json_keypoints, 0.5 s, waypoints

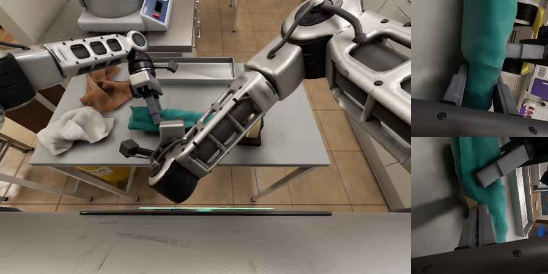R 337 85 860, 78 17 -60, 61 0 79, 1. L 374 131 847, -79 -31 -53, -56 0 83, 33. Base. Head 0 62. Camera 104 0 1252, 47 0 -88, 0 -100 0
{"right": {"points": [242.8, 64.4, 931.7, 330.2, 84.8, 851.3, 343.2, 84.9, 868.4]}, "left": {"points": [468.3, 167.6, 910.7, 358.8, 130.8, 868.8, 388.7, 131.0, 824.5]}, "base": [0.0, 0.0, 0.000], "head": [0.002, 1.083]}

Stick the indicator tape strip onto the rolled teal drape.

{"right": {"points": [255.1, 64.5, 952.7, 325.9, 84.8, 857.3, 342.8, 84.9, 872.5]}, "left": {"points": [468.2, 167.7, 911.0, 359.4, 130.8, 868.2, 388.0, 131.0, 825.7]}, "base": [-0.1, 0.0, 0.000], "head": [0.005, 1.081]}
